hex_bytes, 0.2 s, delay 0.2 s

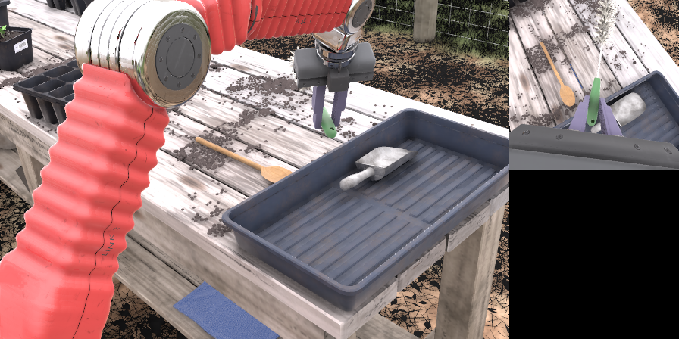R 100 513 1035, -5 91 40, 99 0 12, 23. Camera 1543, -3 51 86, 100 7 0

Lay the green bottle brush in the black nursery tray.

69489175674C7FF9A0FFF
